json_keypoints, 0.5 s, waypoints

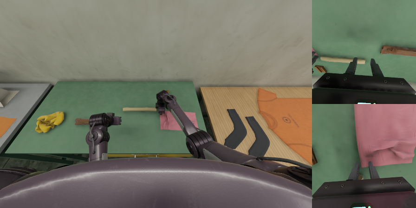R 548 -42 895, 0 1 -100, -100 1 0, 27. L 416 260 1011, 42 0 -91, 1 100 0, 40. Base. Head 0 56. Camera 126 1 1643, 56 0 -83, 0 -100 0
{"right": {"points": [547.4, -42.5, 1014.5, 571.4, -41.8, 894.6, 524.0, -41.5, 894.5]}, "left": {"points": [365.4, 260.5, 1120.1, 416.1, 290.0, 1011.3, 415.8, 230.2, 1011.3]}, "base": [0.0, 0.0, 0.000], "head": [-0.002, 0.978]}

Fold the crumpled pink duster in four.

{"right": {"points": [546.2, -42.9, 1010.7, 566.7, -42.2, 890.7, 526.3, -42.0, 890.6]}, "left": {"points": [365.3, 260.5, 1120.1, 416.0, 290.0, 1011.2, 415.6, 230.1, 1011.3]}}
